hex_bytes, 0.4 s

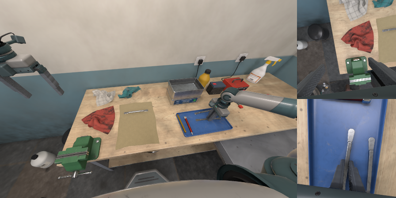R 462 661 391, 0 100 0, -8 0 100, 12. L -474 318 318, 0 100 0, 99 0 14, 128. Base. Head -8 48. Camera 1579, 0 75 67, 100 0 0

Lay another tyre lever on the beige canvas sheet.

81980F69A800800800FF7803804800800800800000800800800800800
